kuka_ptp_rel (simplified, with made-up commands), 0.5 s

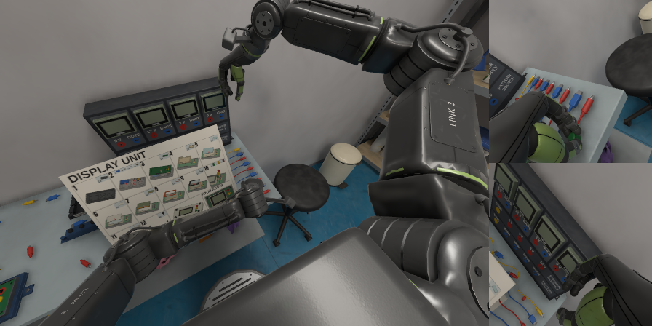R joints 118 49 -103 91 96 -63 21, 562 -214 340, 0 1 -100, 92 39 1, 24, tips 15 27 125, 24 66 125, 6 66 125, -10 40 66, -22 39 59. L joints 47 -8 -86 92 11 -82 65, 355 -204 20, 4 -2 -100, -87 49 -4, 5, tips 15 -36 124, 23 -54 125, 7 -58 125, -9 -40 62, -21 -39 57. Torso joints 430. Base. Head -25 49. Camera 93 -36 595, 59 -27 -76, -42 -91 0

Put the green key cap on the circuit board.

R: PTP_REL {A1 -0.06, A2 0.02, A3 -0.03, A4 0.04, A5 -0.06, A6 0.08, A7 0.03}
R: GRIP(24.0)
L: PTP_REL {A1 4.23, A2 -0.15, A3 -0.87, A4 2.10, A5 3.84, A6 -2.05, A7 2.20}
L: GRIP(0.0)
L: SET_thumb({thumb_x -0.5, thumb_y -1.6, thumb_z -0.6})
L: SET_index({index_x -0.4, index_y 1.4, index_z -0.9})
L: SET_ring({ring_x -0.9, ring_y 0.0, ring_z -2.9})
L: SET_little({little_x -0.4, little_y -0.6, little_z -2.7})
